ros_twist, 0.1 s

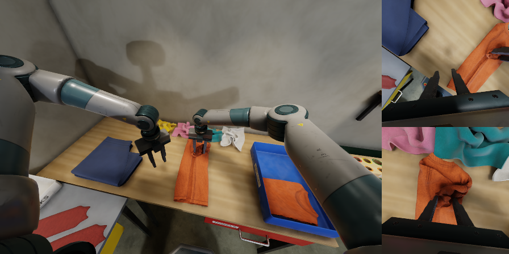R 652 46 39, 0 0 -100, 0 -100 0, 48. L 460 221 157, 1 0 -100, 70 -71 0, 40. Base. Camera 140 16 676, 75 12 -65, 16 -99 0

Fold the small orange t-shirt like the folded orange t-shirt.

right_twist: {linear: {x: -0.003, y: -0.001, z: -0.004}, angular: {x: 0.00, y: 0.00, z: 0.00}}
right_gripper: {position: 0.032}
left_twist: {linear: {x: 0.000, y: 0.000, z: 0.000}, angular: {x: 0.00, y: 0.00, z: 0.00}}
left_gripper: {position: 0.040}
cmd_vel: {linear: {x: 0.000, y: 0.000}, angular: {z: 0.00}}
